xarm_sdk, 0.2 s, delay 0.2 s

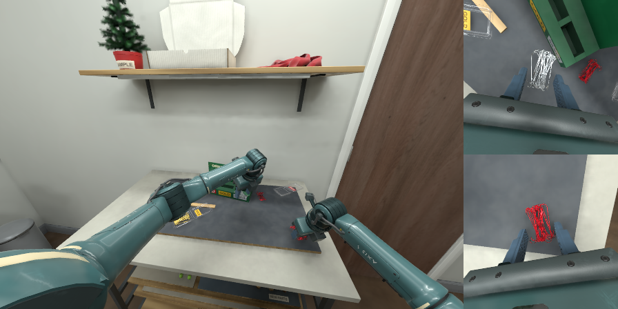R 590 -16 38, 32 22 -92, 59 -81 2, 47. L 630 237 111, 19 28 -94, 83 -56 -1, 47. Base. Camera 113 40 547, 82 40 -41, 44 -90 0
right.set_servo_cartesian([590.1, -16.5, 38.2, 179.0, -22.9, 36.6])
right.set_gripper_position(365)
left.set_servo_cartesian([630.0, 237.1, 110.9, -179.7, -20.0, 55.5])
left.set_gripper_position(365)
base.move(0.0, 0.0, 0.0)

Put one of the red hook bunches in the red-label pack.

right.set_servo_cartesian([590.7, -16.6, 107.7, 179.0, -22.8, 36.6])
right.set_gripper_position(335)
left.set_servo_cartesian([629.5, 237.0, 134.7, -179.7, -20.0, 55.5])
left.set_gripper_position(338)
base.move(-0.1, 0.0, 0.0)
